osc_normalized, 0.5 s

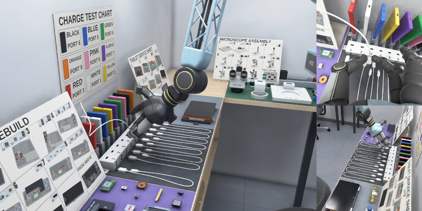R 796 109 114, 68 -17 -72, -10 -98 14, 9, tips 0 -17 174, 30 94 176, 0 15 177, -30 95 177. Base. Camera 640 1054 574, 7 -93 -36, -100 -8 1

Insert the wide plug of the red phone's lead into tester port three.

[0.203, -0.108, 0.010, -0.001, -0.526, -0.081, 1.00, 0.000, 0.000, 0.000, 0.000, 0.000, 0.000, 0.000, 0.000, 0.000, 0.000, 0.000, 0.000, 0.000, 0.000, 0.000]
